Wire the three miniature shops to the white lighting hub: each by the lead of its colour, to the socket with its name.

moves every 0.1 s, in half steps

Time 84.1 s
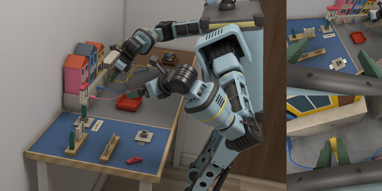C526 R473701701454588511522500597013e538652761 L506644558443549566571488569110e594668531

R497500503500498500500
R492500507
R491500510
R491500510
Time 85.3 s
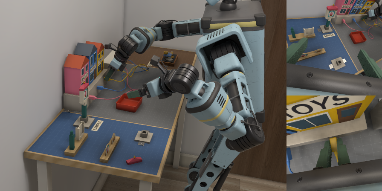C526 R467701703455588510521500598013e537650760 L507644558443549566571488569110e594668531

R461500511
R463500510
R479500506500502504500
R493500503499502503500
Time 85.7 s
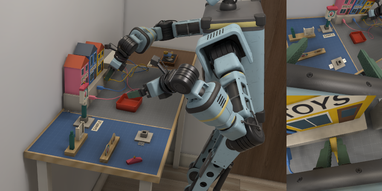C526 R467701703455589510521499598013e537650760 L507644558443549566571488569110e594668531

R494500502
hold
hold
hold
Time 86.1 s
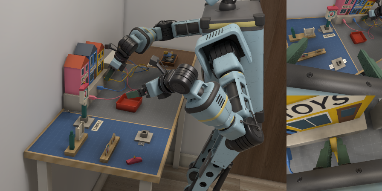C526 R467701703454588510521500598013e538650761 L506644558443549566571488569110e594668531

R494500502499500503518
hold
R496502501
hold
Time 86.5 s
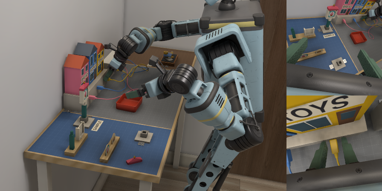C526 R466701704454588509521501598031e538650761 L506644558443549566571488569110e594668531

R502498499
R507482497
R514464497
R526444494e496470512
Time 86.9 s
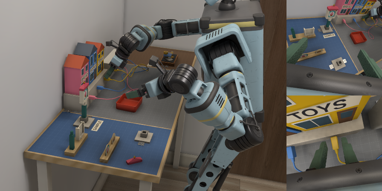C526 R468697703453588510521501598031e538649762 L506644558443549566571488569110e594668531

R539432491
R555424487
R565428485
R567444484
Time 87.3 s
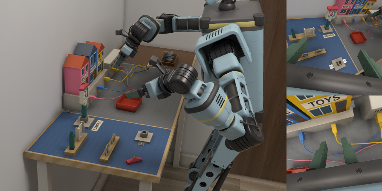C526 R481680700453588510521501598031e538643765 L506644558443549566571488569110e594668531

R565462485499500498500
R551480488e500490504
R534490493
R517498495
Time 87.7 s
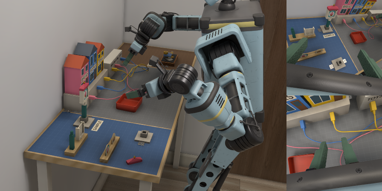C526 R491676698453588509521501598031e538640767 L506644558443549566571488569110e594668531

hold
hold
hold
R500500500
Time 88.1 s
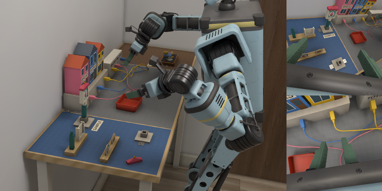C526 R491676698454588510521501598031e538641766 L506644558443549566571488569110e594668531

hold
hold
hold
hold
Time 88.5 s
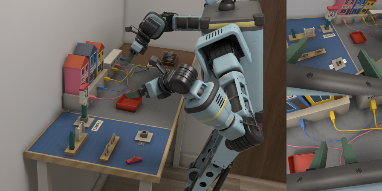C526 R491676698454588509521501598031e538641766 L506644558443549566571488569110e594668531

done
